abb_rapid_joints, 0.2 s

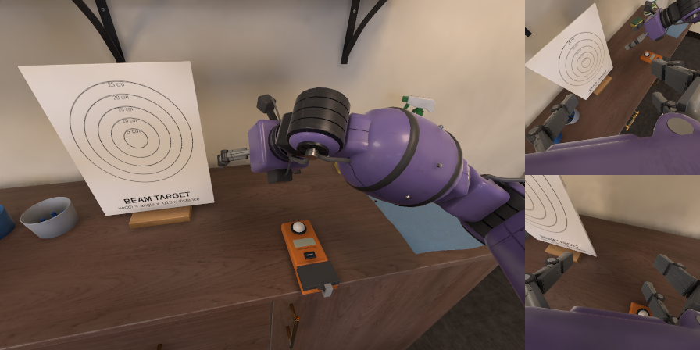R joints 82 62 -31 130 -131 85 68, 626 -67 1050, 71 27 -65, 18 -96 -21, 128. L joints 40 90 49 119 -64 90 8, 455 261 1269, 55 -53 -65, -70 -72 0, 128. Torso joints 378. Camera 205 -16 1318, 80 -15 -58, -18 -98 0
T_ROB_R: MoveAbsJ [81.6,62.0,-30.9,130.0,-131.3,85.2,68.1], vmax, fine, tool0;
T_ROB_R: g_MoveTo 127.9;
T_ROB_L: MoveAbsJ [40.3,90.4,49.0,119.5,-63.9,89.5,7.9], vmax, fine, tool0;
T_ROB_L: g_MoveTo 128.0;
Set_torso [377.7];

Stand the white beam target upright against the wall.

T_ROB_R: MoveAbsJ [87.2,60.8,-39.0,129.2,-135.3,85.0,69.8], vmax, fine, tool0;
T_ROB_R: g_MoveTo 128.0;
T_ROB_L: MoveAbsJ [40.3,90.2,49.0,119.5,-63.9,89.5,7.8], vmax, fine, tool0;
